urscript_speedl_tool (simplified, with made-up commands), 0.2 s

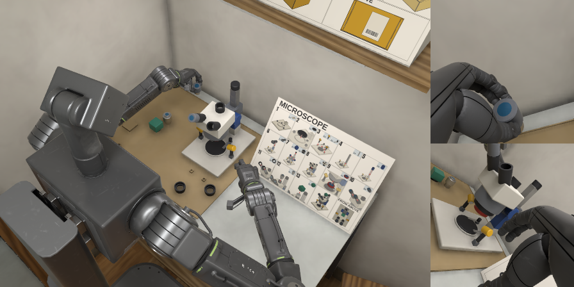R 77 1123 751, -7 91 42, -16 -42 89, 64, tips 12 1 105, 20 77 105, 6 78 106, -8 34 56, -18 33 50. L -76 1114 1166, 34 93 13, -38 26 -89, 23, tips 13 -21 105, 20 -56 105, 5 -57 105, -8 -36 47, -18 -35 43. Base. Camera 1278, 0 78 62, 100 0 0

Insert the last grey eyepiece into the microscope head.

right: speedl(in_tool([0.000, 0.000, 0.000, 0.00, 0.00, 0.00]), a=5)
right: rq_move(53)
right: set_thumb([0.000, 0.000, 0.000])
right: set_index([0.000, 0.000, 0.000])
right: set_middle([0.000, 0.000, 0.000])
right: set_ring([0.000, 0.000, 0.000])
right: set_little([0.000, 0.000, 0.000])
left: speedl(in_tool([0.156, 0.098, -0.183, 0.26, -0.12, 1.13]), a=5)
left: rq_move(228)
left: set_thumb([0.000, 0.000, 0.000])
left: set_index([0.000, 0.000, 0.000])
left: set_middle([0.000, 0.000, 0.000])
left: set_ring([0.000, 0.000, 0.000])
left: set_little([0.000, 0.000, 0.000])
set_base([0.000, 0.000, 0.00])
